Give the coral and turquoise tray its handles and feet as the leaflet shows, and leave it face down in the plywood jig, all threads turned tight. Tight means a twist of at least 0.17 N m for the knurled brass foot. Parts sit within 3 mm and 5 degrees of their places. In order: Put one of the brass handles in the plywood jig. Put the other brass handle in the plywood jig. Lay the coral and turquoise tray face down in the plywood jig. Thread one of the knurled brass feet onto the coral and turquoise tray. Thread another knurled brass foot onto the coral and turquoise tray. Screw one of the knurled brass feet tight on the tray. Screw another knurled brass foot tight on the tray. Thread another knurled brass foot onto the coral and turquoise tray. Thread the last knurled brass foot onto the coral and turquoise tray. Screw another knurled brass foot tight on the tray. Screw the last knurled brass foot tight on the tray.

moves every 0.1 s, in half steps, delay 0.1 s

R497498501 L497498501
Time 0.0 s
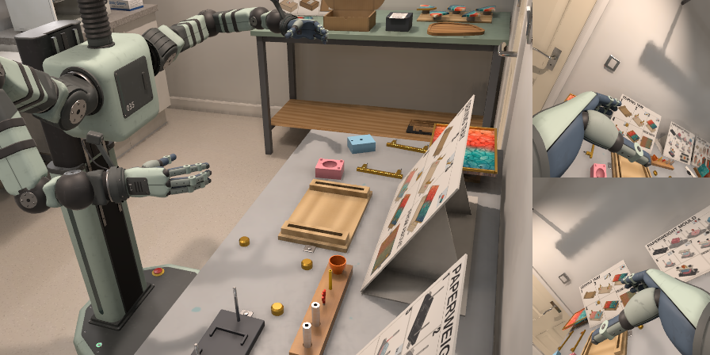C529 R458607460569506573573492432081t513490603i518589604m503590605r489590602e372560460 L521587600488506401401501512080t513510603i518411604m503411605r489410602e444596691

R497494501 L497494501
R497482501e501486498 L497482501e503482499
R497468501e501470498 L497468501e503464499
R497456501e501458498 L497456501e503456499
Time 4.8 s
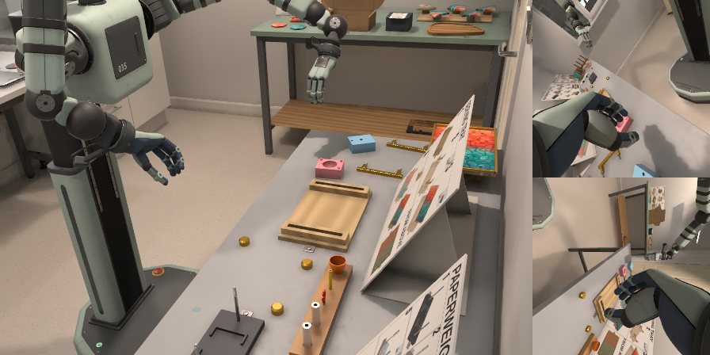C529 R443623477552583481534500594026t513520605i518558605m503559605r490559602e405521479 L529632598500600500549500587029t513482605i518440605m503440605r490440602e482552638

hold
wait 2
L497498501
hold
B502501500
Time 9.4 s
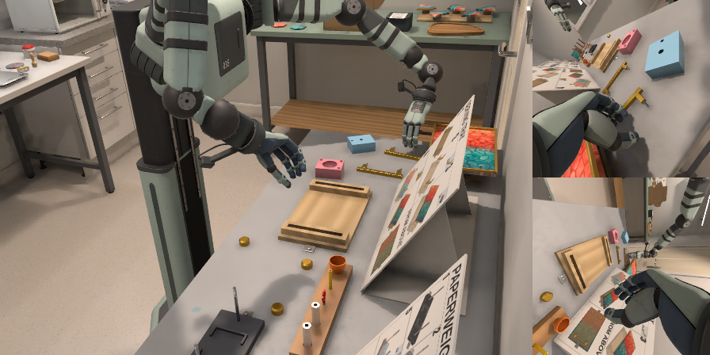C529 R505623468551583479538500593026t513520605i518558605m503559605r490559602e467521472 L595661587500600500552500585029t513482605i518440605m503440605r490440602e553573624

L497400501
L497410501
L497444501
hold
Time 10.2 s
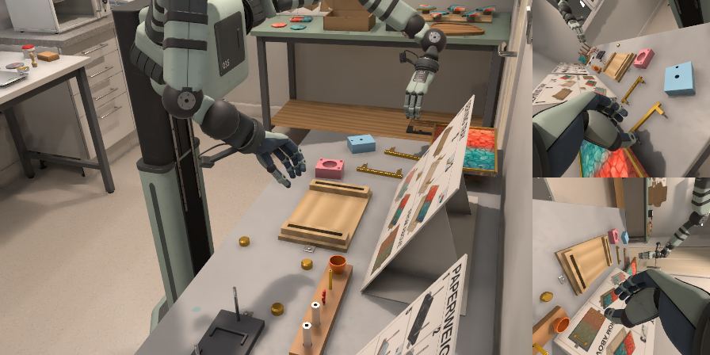C529 R505622468551583479538500593026t513520605i518558605m503559605r490559602e467521472 L594645585500600500552500585029t512482605i518440605m503440605r490440602e552560625

L480562441500502500500
L484564451
L489568472
L492568493
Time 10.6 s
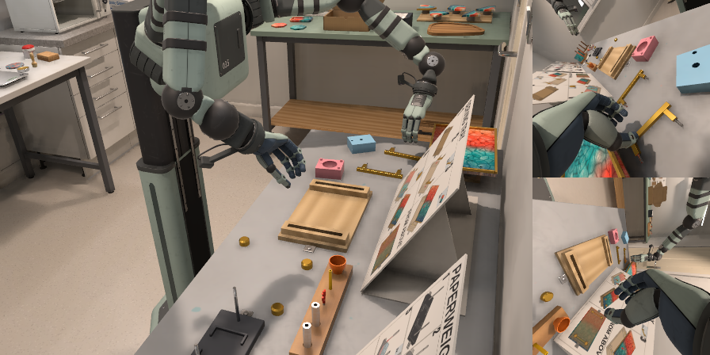C529 R505623468551583479538500593026t513520605i518558605m503559605r490559602e467521472 L591660575500600500553500585029t512482605i518440605m503440605r490440602e554571618

L496556500
L497540501
L497526501
L497516501
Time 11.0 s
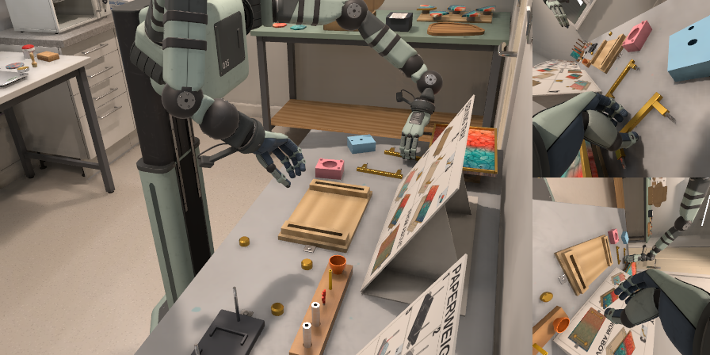C529 R505622468551583479538500593026t513520605i518558605m503559605r490559602e467521472 L591670575500600500553500585029t512482605i518440605m503440605r490440602e553581616

L497506501
hold
L497506503
hold
Lt500498500i500501500m500501500r500502500
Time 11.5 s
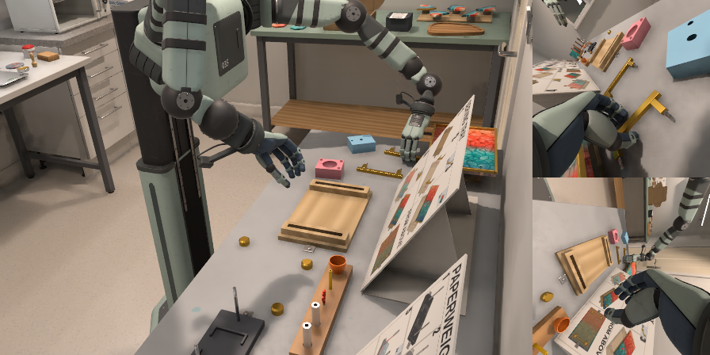C529 R504622468551583479538500593026t513520605i518558605m503559605r490559602e467521472 L591670575500600500553500585029t513482604i518440605m503440605r490440602e553581616

L496504505t500495500i500505500m500505500r500505500
hold
L494504504t500495500i500505500m500505500r500505500
Lt500495500i500505500m500505500r500505500
Lt500494500i500505500m500505500r500505500
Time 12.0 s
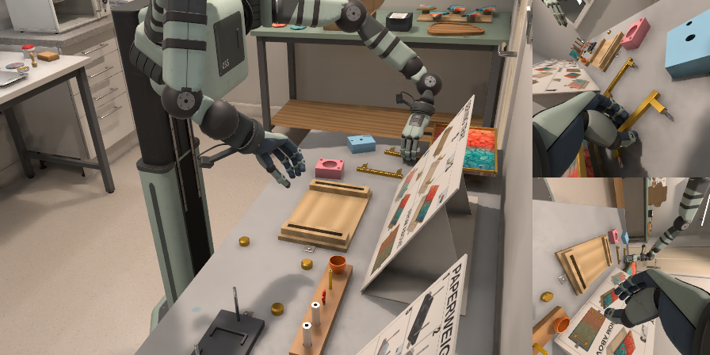C529 R505623468551583479538500593026t513520605i518558605m503559605r490559602e467521472 L591670575500600500553500585022t512480605i518445605m504445605r490445602e553581616

Li500505500m500505500r500505500
Lt501493499i500505500m500505500r500505500
Lt501492499i500505500m500505500r500505500
Lt501492499i500505500m500505500r500505500
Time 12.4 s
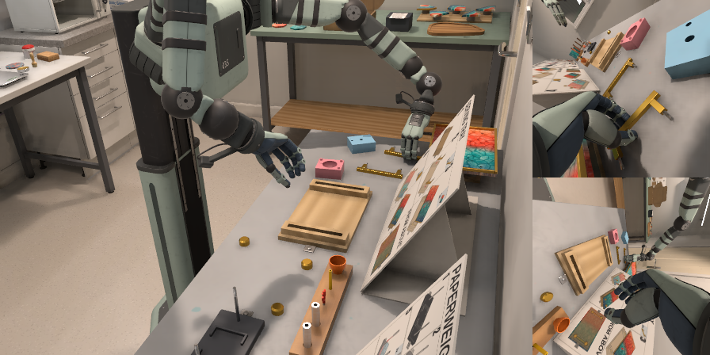C529 R504622468551583479538500593026t513520605i518558605m503559605r490559602e467521472 L591670575501600500553500585014t512477605i518451605m503451605r490451602e553581616

Lt500493500i500506500m500505500r500505500
Lt500494500i500506500m500505500r500504500
Lt501494499i500502499m500501499r500505500
Lt501488496i499505497m500502498r500502499
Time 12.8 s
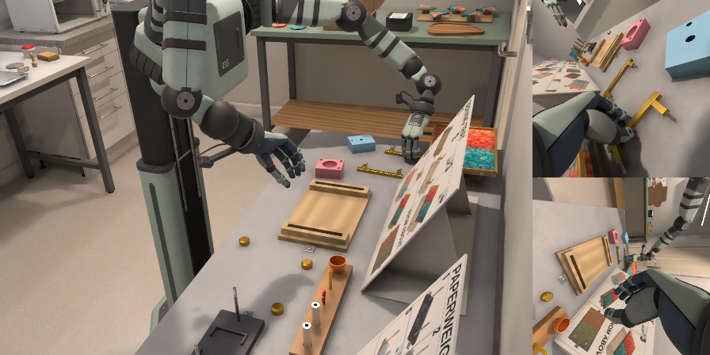C529 R504622468551583479538500593026t513520605i518558605m503559605r490559602e467521472 L591670575500600500553500585007t512475606i518455606m503455606r489456603e553581616

Lt502482493i499507496m500503497r501503498
Lr501504498
Lt502479493i500509496m500505499r500502499
L495500502i500511496
